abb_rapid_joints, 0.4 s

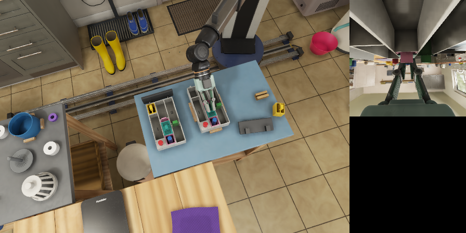R joints 29 84 114 146 50 -54 -69, 845 -288 67, 76 28 -59, -35 94 0, 10. Torso joints 651. Base. Camera 1183 -360 882, -34 -9 -94, -7 100 -7
MoveAbsJ [29.5,83.6,114.4,145.5,49.6,-54.3,-69.5], vmax, fine, tool0;
g_MoveTo 10.3;
Set_torso [651.2];
Set_base [0.0,0.0,0.0];

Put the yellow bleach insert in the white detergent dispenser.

MoveAbsJ [29.6,83.8,113.8,144.8,49.5,-54.5,-69.3], vmax, fine, tool0;
g_MoveTo 25.3;
Set_base [0.1,-0.1,0.0];
